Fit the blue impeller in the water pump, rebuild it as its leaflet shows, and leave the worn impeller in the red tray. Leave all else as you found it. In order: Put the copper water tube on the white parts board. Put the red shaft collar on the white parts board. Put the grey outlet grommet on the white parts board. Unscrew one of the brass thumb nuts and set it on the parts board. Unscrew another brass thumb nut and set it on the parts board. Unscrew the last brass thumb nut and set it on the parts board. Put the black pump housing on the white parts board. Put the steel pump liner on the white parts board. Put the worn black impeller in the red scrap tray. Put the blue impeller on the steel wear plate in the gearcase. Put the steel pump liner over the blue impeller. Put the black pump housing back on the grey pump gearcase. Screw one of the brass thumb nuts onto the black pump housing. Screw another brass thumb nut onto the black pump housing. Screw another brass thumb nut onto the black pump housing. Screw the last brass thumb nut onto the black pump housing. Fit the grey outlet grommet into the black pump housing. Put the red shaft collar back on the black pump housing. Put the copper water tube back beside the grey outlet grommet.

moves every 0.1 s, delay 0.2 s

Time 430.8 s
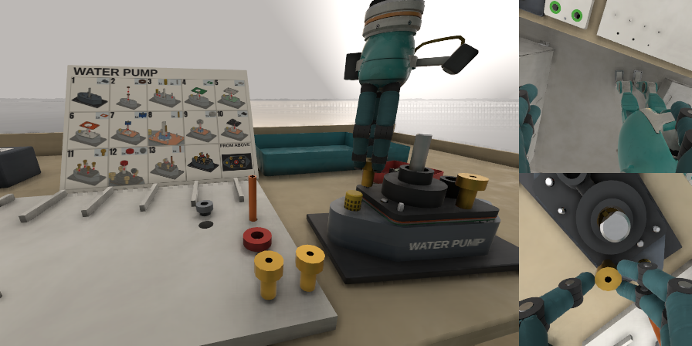C518 R538517324500600500470500405021t500481645i512520646m488518646e609466302 L410447244500600499588501548126t500575645i512426647m488426647e389423182 E471518

R500500500500467500500
R500500501500489500500m500499499
hold
R500500500
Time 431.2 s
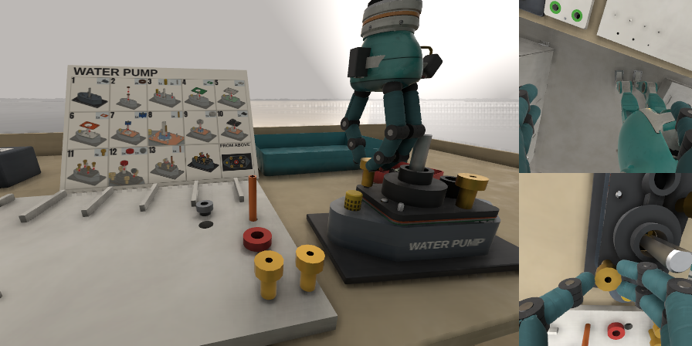C518 R537517324500600500532500405021t500481645i512519646m488518646e609467303 L410447244500600499588501548126t500575645i512426647m488426647e389423182 E471518

Rt500502500i500497500m500501500
R500500500500501501500i500498500m500499500
R500500500500502501500t500507498i500494498m500494499
R500500500500503500500t500510496i500492497m500491498
R500500500500505500500t500510496i500492497
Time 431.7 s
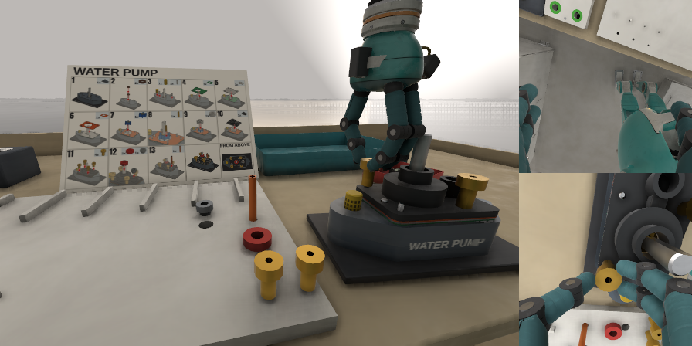C518 R537517324500600500532500405020t500482645i512518647m488519646e609466302 L410447244500600499588501548126t500575645i512426647m488426647e389423182 E471518

R500500500500516500500t500511496i500491497m500491497
R501500500500529500500
R501500500500543500500
R501500500500554499500e501495499
